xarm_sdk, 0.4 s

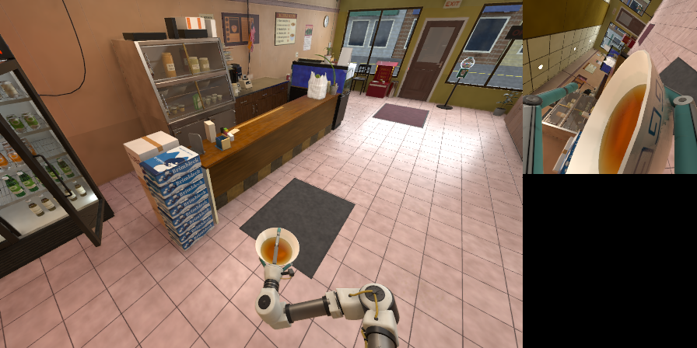R 692 -83 164, 98 -19 -6, -5 1 -100, 139, tips 0 -76 199, 66 38 200, -66 38 199. Base. Head 0 36. Camera 116 -5 984, 81 0 -59, 0 -100 0
arm.set_servo_cartesian([691.7, -82.8, 164.1, -93.2, 0.0, -101.1])
arm.set_gripper_position(677)
arm.move_thumb(0.0, -76.0, 199.2)
arm.move_index(65.5, 38.0, 199.6)
arm.move_middle(-66.4, 37.8, 199.2)
base.move(0.0, 0.0, 0.0)
head.move(0.0, 36.1)

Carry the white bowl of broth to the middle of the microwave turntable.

arm.set_servo_cartesian([691.3, -83.0, 165.1, -93.5, -0.1, -101.1])
arm.set_gripper_position(605)
arm.move_thumb(0.0, -76.6, 199.2)
arm.move_index(61.5, 34.0, 199.7)
arm.move_middle(-60.3, 33.8, 201.3)
base.move(-3.6, -24.2, -1.5)
